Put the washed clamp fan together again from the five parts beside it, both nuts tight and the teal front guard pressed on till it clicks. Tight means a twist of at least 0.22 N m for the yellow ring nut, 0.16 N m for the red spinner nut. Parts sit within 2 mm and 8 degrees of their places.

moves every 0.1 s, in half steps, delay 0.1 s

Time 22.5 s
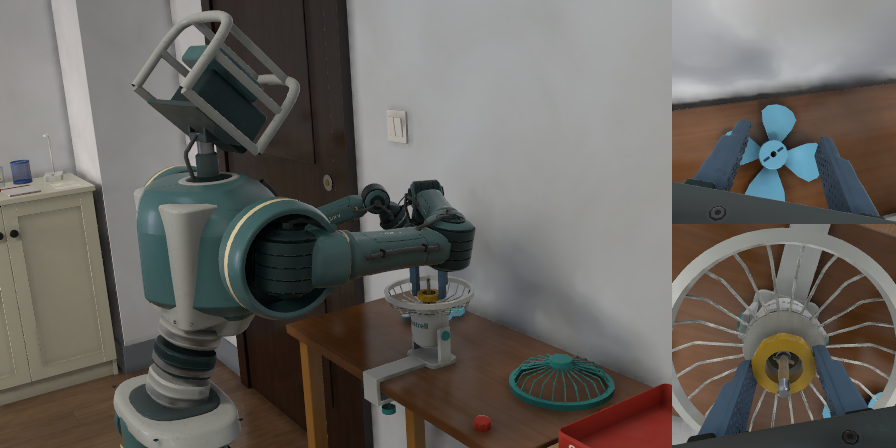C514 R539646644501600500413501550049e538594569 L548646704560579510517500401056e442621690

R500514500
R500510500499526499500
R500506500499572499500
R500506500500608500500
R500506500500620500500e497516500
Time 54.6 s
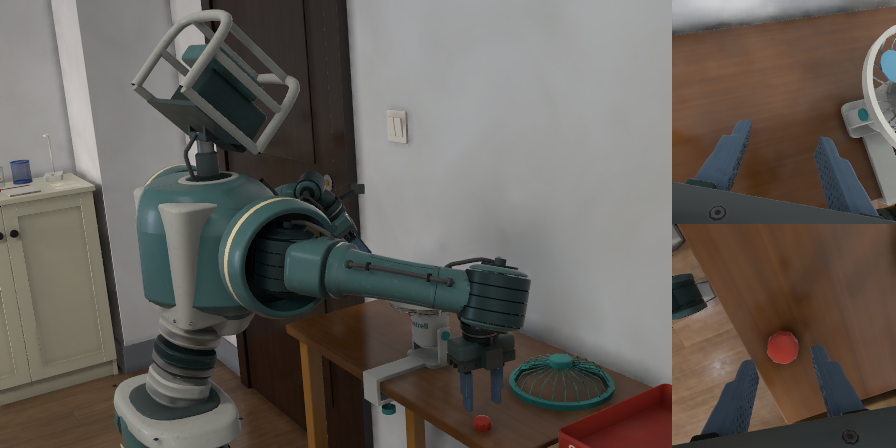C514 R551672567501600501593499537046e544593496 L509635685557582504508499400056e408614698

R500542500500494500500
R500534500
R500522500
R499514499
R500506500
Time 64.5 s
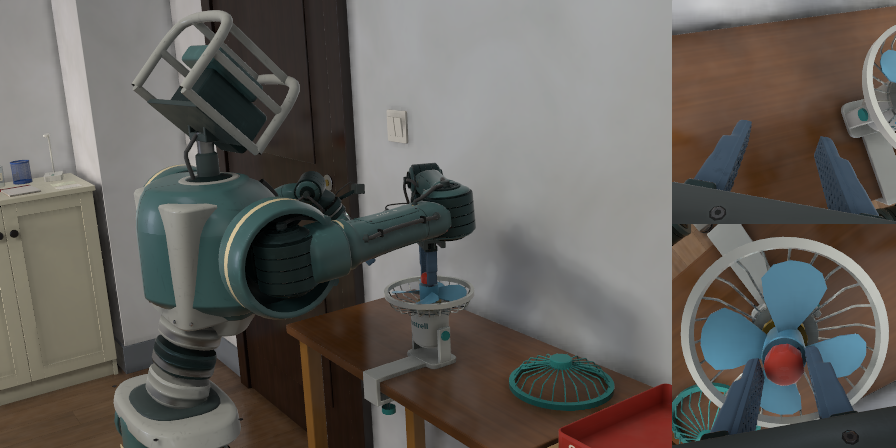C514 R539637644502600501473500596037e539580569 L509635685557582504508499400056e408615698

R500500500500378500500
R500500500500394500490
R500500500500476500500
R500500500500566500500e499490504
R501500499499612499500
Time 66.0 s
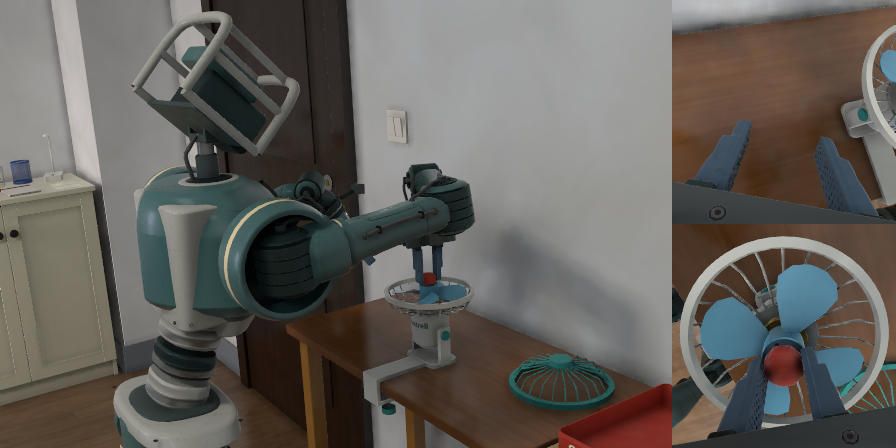C514 R539637644502600500597498525030e539578569 L509635685557582504508499400056e408615698

R501500501500624500500
R501500501501622499500
R501500501501622499500
R501500501500622500500
R501500501500622500500
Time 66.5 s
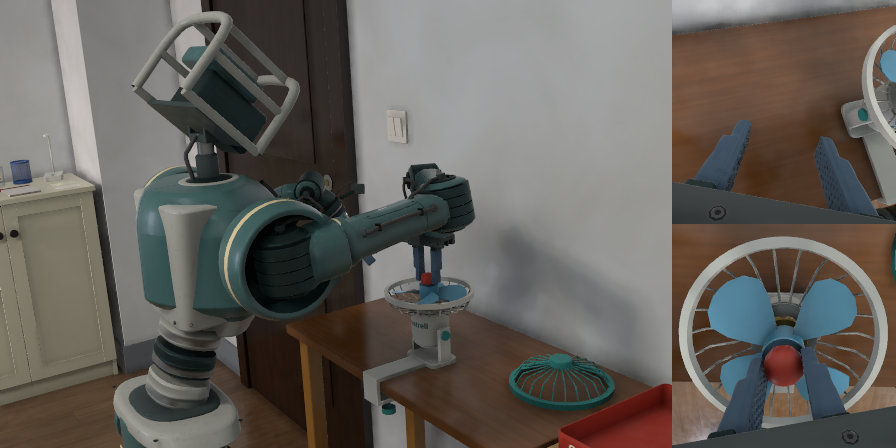C514 R539637644502600500556499417030e539577569 L509635685557582504508499400056e408615698

R501500501501624499500
R503500500500622500500
R503500500500622500500
R503500500501624499500
R501500501500624500500
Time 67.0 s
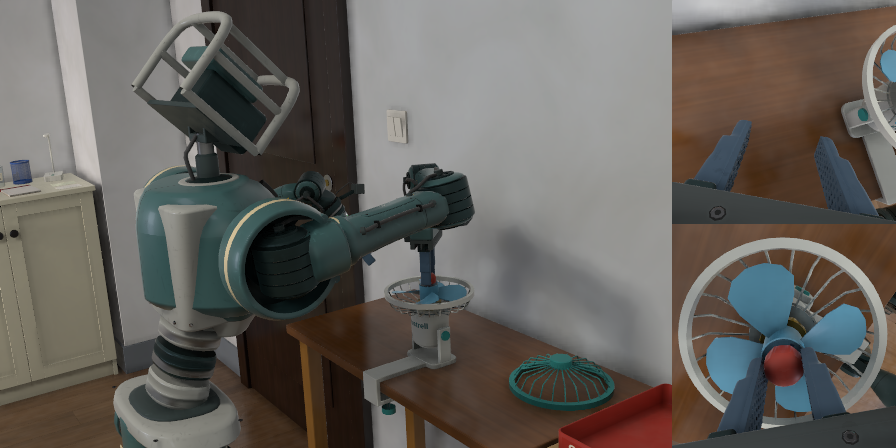C514 R539637644502600500460501409030e538576569 L509635685557582504508499400056e408615698

R501500501500616500500
R503500500500574500500
R503500500500528500500
hold
hold
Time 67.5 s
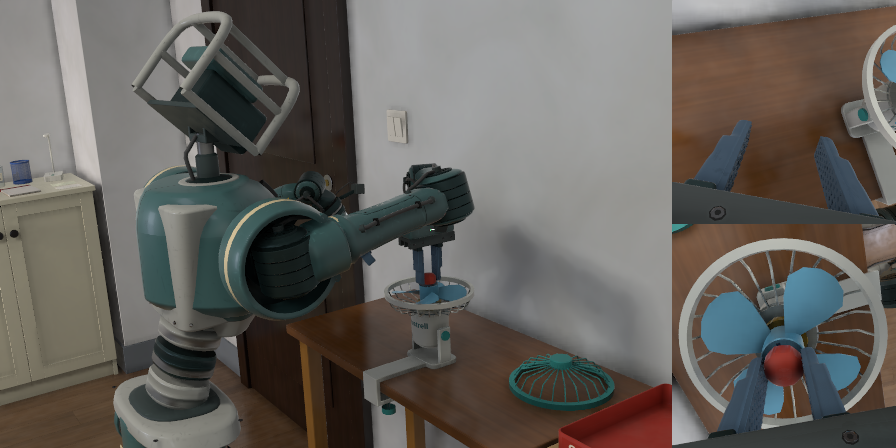C514 R539637644501600500411501454030e538574570 L509635685557582504508499400056e408615698

R501500499500450500510
R501500499500400500506
R500500500500376500500
R499500501501378499500
R500500500500378500500
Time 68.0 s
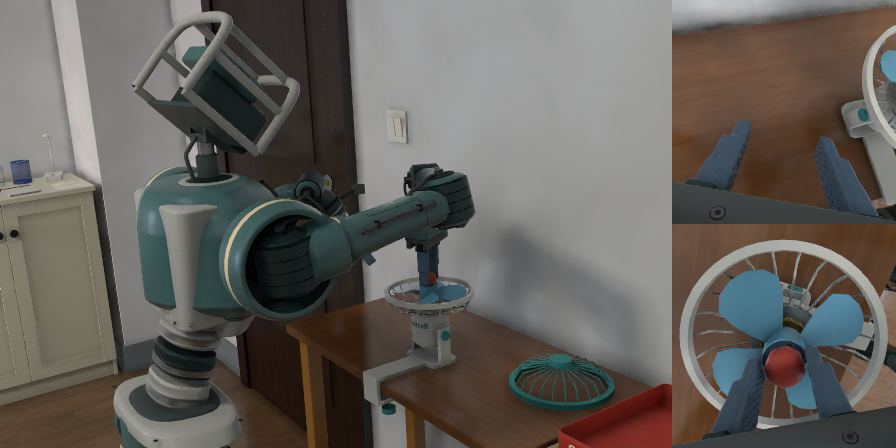C514 R539637644502600501471501404036e539576569 L509635685557582504508499400056e408615698

R500500500500378500500
R500500500500376500500
R500500500500376500500
R500500500500376500500
R500500500501376499500
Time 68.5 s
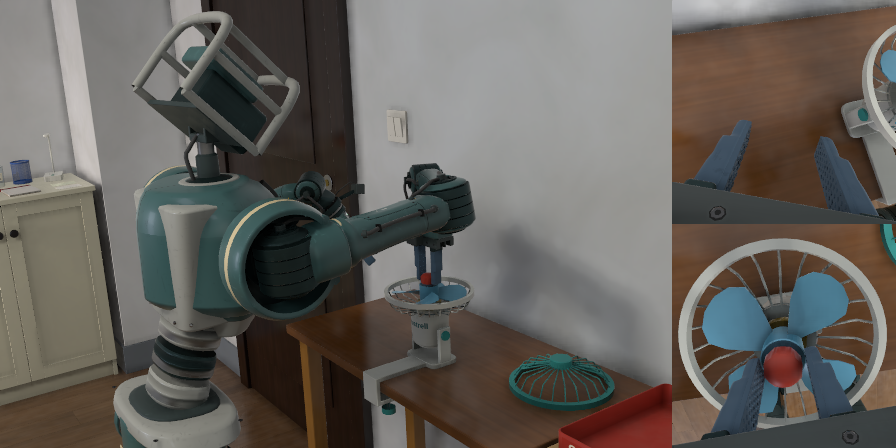C514 R539637644501600500566499425036e539578569 L509635685557582504508499400056e408615698

R500500500500378500500
R500500500500378500500
R499500501500378500500
R500500500500376500500
R500500500500378500500
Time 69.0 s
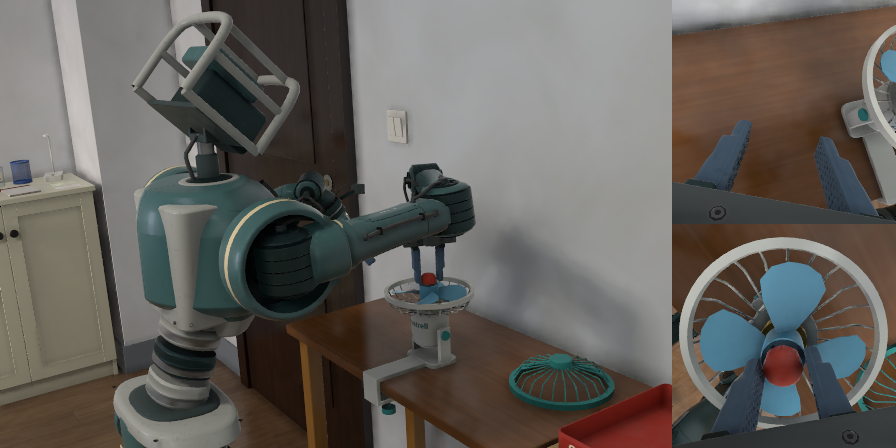C514 R539637644502600500596498527036e539579569 L509635685557582504508499400056e408615698

R500500500500376500500e500498500
R500500500500378500500
R500500500500378500500
R500502500500378500500
R500500500500376500500
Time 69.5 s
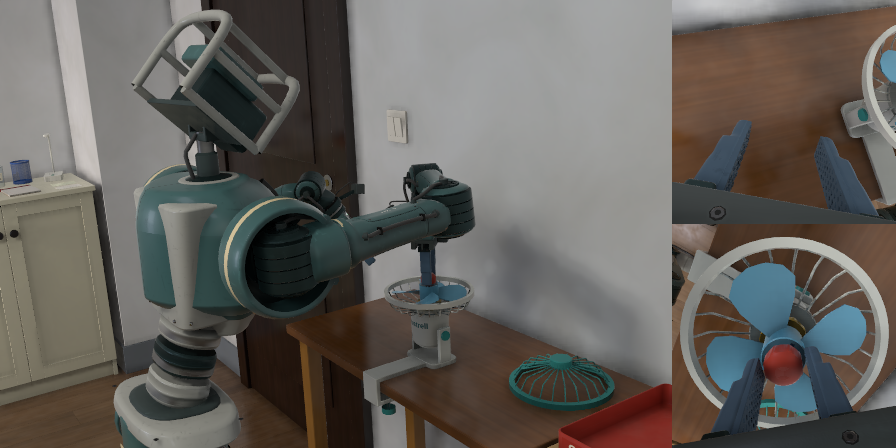C514 R539637644502600500518499598036e539580569 L509635685557582504508499400056e408615698

R500500500500376500500
R500500500500378500500
R500500500500378500500
R500500500500396500490
R500500500500478500500
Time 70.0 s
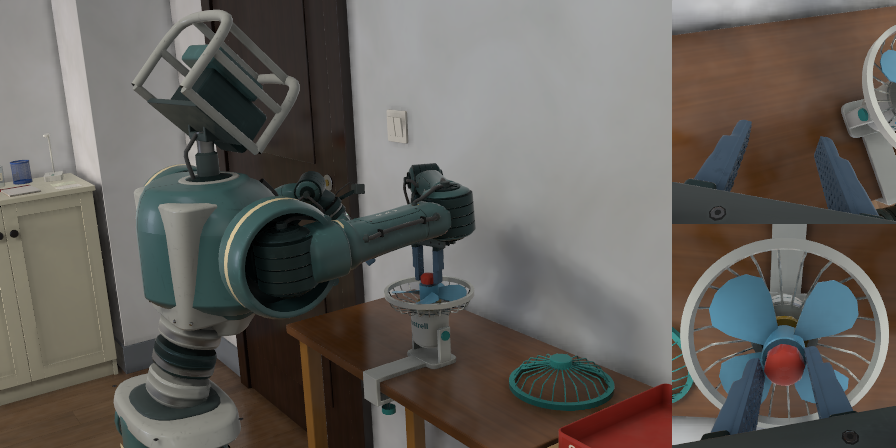C514 R539637644502600500419501559036e539581569 L509635685557582504508499400056e408615698

R500500500500568500500
R501500499500614500500
R501500499500622500500
R501500499500624500495
R500500500500624500500
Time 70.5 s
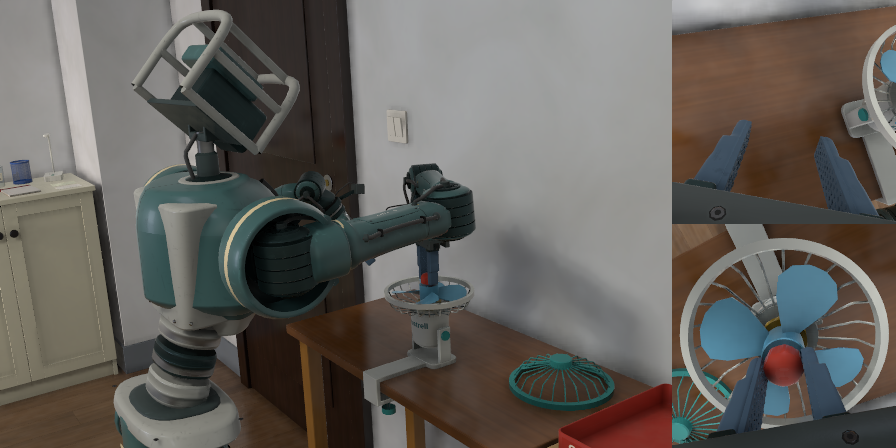C514 R539637644502600501486500599030e539580569 L509635685557582504508499400056e408615698

R500500500500622500500
R500500500500622500500
R500500500500624500500
R501500501500624500500e497488503
R501500501500622500500
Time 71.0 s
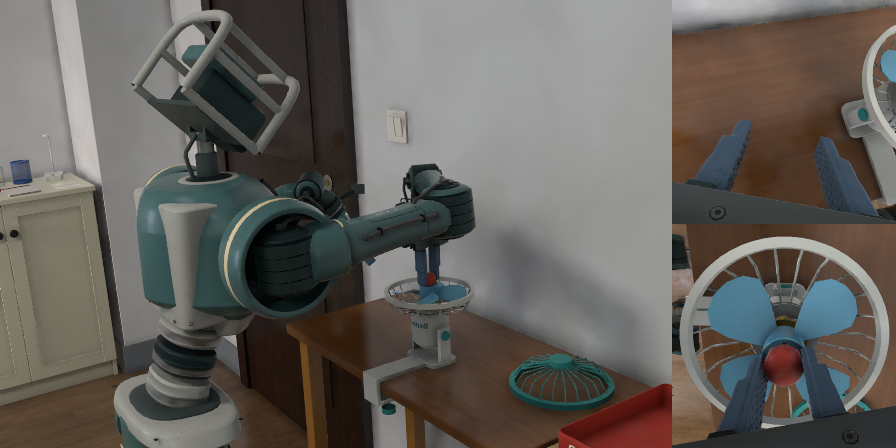C514 R539637644502600500583498556030e539579569 L509635685557582504508499400056e408615698

R501500501500624500500
R501500501500624500500
R501500501500622500500
R501500501500622500500
R501500501500622500500
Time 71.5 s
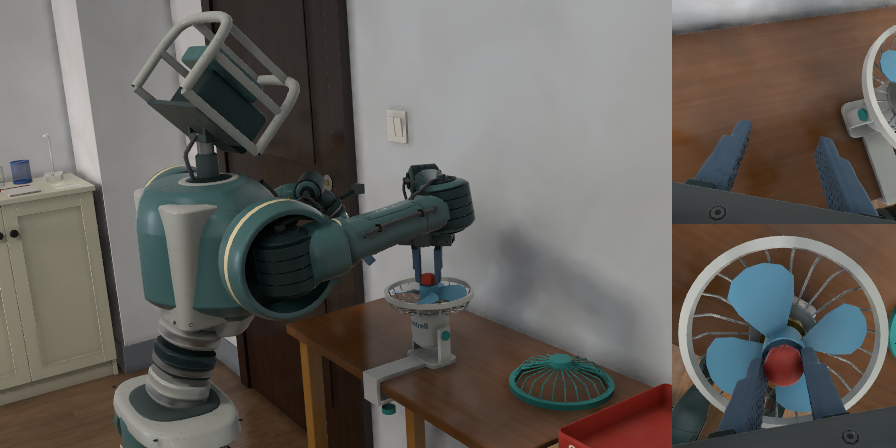C514 R539637644502600500586498449030e539577569 L509635685557582504508499400056e408615698

R501500501501624499500
R501500501501624499500
R503500500500622500500
R503500500500622500500
R503500500501622499500
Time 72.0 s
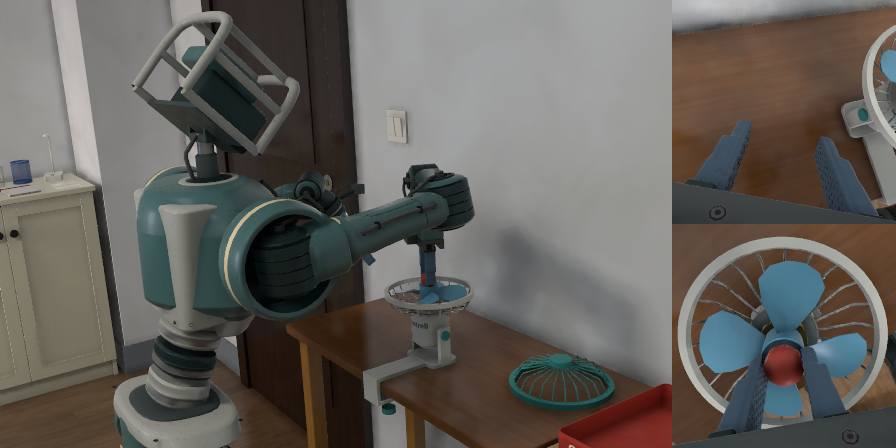C514 R539638644502600500491500400030e538576570 L509635685557582504508499400056e408615698

R503500500501622499500
R503500500500624500500
R503500500500614500500
R503500500501574499500
hold
